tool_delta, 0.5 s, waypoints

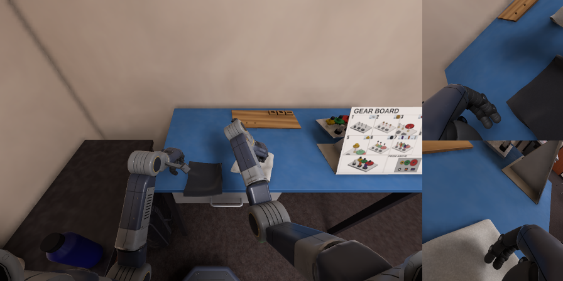R 203 606 466, 2 100 0, 99 -2 14, 31, tips 15 24 125, 23 70 126, 6 70 125, -10 40 66, -21 39 59. L -137 558 383, 1 100 7, -21 7 -97, 30, tips 15 -24 124, 23 -69 125, 6 -70 125, -10 -41 66, -21 -39 59. Base. Head 0 46. Camera 1478, 0 72 70, 100 0 0

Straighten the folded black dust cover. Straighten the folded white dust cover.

R500499516500500500499t500500500i501501500m500500500r500500500l500500500 L500500500500500500501t500500500i500500500m500500500r500500499l500500500
